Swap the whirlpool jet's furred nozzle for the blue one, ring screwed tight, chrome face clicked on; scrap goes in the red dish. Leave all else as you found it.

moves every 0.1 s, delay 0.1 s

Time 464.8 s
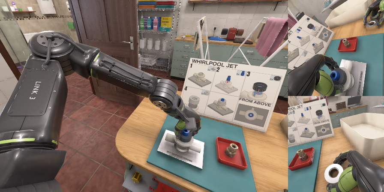C534 R604615281453567557577500564058t515508625i524580626m506581625r490540566l479539559e619559167 L538596328499600500405499470042t515482624i524425625m506425625r490457556l478459551e444522331

Rt501517499i499494499m500492499r500500499l500500499 L500498500500533499500e491536512
Rt502532495i499488498m500485497r500500497l500500497 L500499500500534499500e496546514
Rt503540490i499482497m500481495 L499499500500538500500e503549513
Ri499481497r500500497l501501498 L499499500500543500500e516546511
Rt502539490i498479496m499479494r500500497l501501498 L499499500500547500500
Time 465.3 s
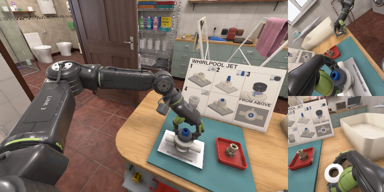C534 R604615281453567557577500564053t516512624i524579625m507580625r490540563l479540556e620559167 L538596328499600500407499536042t515482624i524425625m506425625r490457556l478459551e441542337

Rl501501498 L499499500500551500500
R499494499r500500497l500500498 L499499500500553500500
R499487500 L499499499500553500500e549504499
R499481500r500501497l500500498 L499499499501553500500e550494495
R498479500 L499499499501553501500
